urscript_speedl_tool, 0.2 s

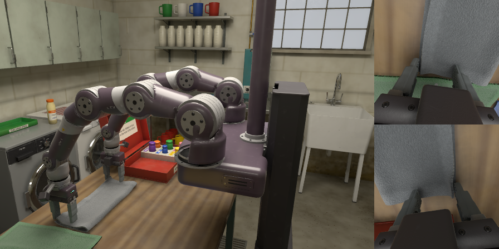R -322 591 1109, 1 100 0, -95 1 30, 62. L -425 596 826, 2 100 -1, 95 -2 -30, 62. Base. Camera 623, 0 29 96, 100 -1 0

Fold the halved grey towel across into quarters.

speedl(in_tool([0.001, 0.001, -0.098, 0.00, 0.00, 0.00]), a=5) # right
rq_move(86) # right
speedl(in_tool([-0.001, -0.008, -0.053, 0.00, 0.00, 0.00]), a=5) # left
rq_move(87) # left
set_base([0.000, 0.000, 0.00])
